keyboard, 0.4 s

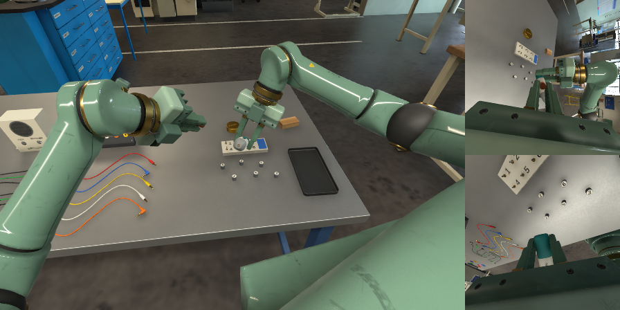R 27 403 486, -37 91 -17, 88 29 -37, 27. L -78 297 419, 55 56 62, 70 -71 2, 12. Camera 541, -1 68 73, 100 1 0

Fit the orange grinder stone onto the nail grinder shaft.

R> k13 e32 l6 x27 L> d2 f1 s2 k3 q2 j1 x12
